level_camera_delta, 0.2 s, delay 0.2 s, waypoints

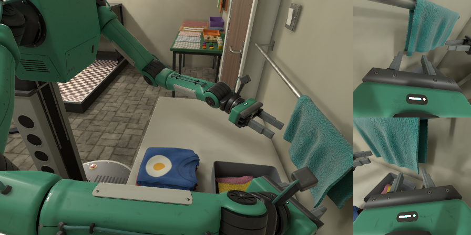R 262 358 259, 81 35 46, 50 0 -87, 50. L 291 355 489, 69 15 -71, -72 0 -69, 52. Base. Camera 571, 1 55 84, 100 -3 0

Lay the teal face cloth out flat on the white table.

R502502502500500500500 L503500499501500501500 B500500500
